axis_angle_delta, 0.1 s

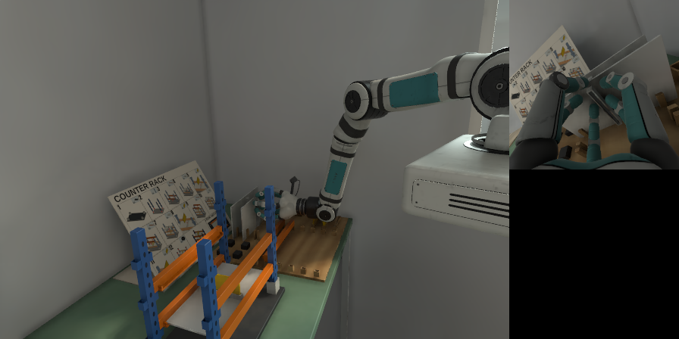R 785 -94 931, 93 36 -2, -1 -1 -100, 40, tips 0 -28 147, 27 -9 147, 16 22 147, -16 23 147, -27 -9 147. Base. Camera -13 699 1368, 69 -67 -26, -71 -71 -5

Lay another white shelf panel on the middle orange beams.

position: 0.0 0.0 0.0; rotation: -0.46 0.89 -0.08 0.1; gripper: 3.9; thumb: 0.0 0.2 0.0; index: -0.1 0.0 0.0; middle: -0.1 -0.1 0.0; ring: 0.1 -0.1 0.0; little: 0.1 0.1 0.0
